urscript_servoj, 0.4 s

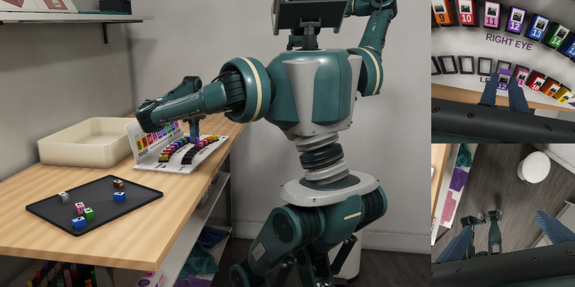R joints -21 137 33 98 -47 87 -150, 416 -296 1136, 0 0 -100, 0 -100 0, 110. L joints 66 38 -64 98 73 -102 97, 476 176 887, 0 0 -100, 68 -73 0, 19. Torso joints 355. Base. Camera -886 776 1314, 85 -43 -29, -46 -89 -4
servoj([-0.3600, 2.3898, 0.5809, 1.7180, -0.8165, 1.5262, -2.6216]) # right
rq_move(0) # right
servoj([1.1584, 0.6576, -1.1245, 1.7103, 1.2699, -1.7863, 1.7001]) # left
rq_move(210) # left
set_torso([0.355])
set_base([0.000, 0.000, 0.0000])

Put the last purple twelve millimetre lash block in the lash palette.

servoj([1.1391, 0.6639, -1.1301, 1.7102, 1.2562, -1.7663, 1.6914]) # left
rq_move(219) # left
set_base([0.000, 0.000, -0.0001])
